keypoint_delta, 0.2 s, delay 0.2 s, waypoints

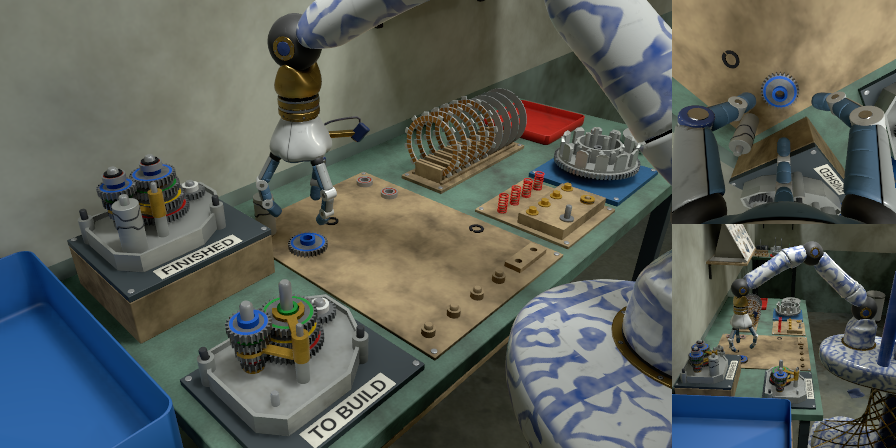R -62 446 805, -1 100 0, -36 0 -93, 71, tips 0 -44 146, 38 22 146, -38 22 146. Base. Camera 528, -1 51 86, 100 3 0

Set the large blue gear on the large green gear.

R500536505497500498503500506t500500500i501501500m500500500 B500500500
